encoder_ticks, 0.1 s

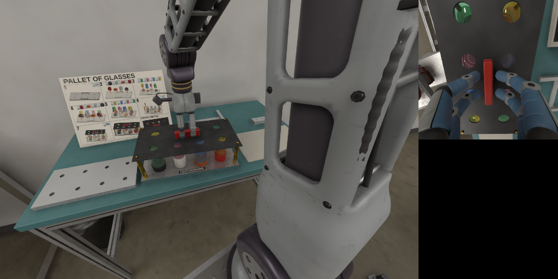R joints 2 8 117 0 55 17, 725 -12 143, 0 0 -100, 95 -32 0, 26, tips 19 -21 146, 18 21 146, -18 21 146, -18 -21 146. Torso joints 369. Base. Camera 300 146 467, 66 -39 -64, -51 -86 0
2066,2139,3383,2048,2670,2239,26,19,-21,146,18,21,146,-18,21,146,-18,-21,146,369,0,0,2048

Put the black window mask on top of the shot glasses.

2064,2110,3361,2048,2720,2242,46,19,-32,146,18,32,146,-18,32,146,-18,-32,146,369,0,0,2048
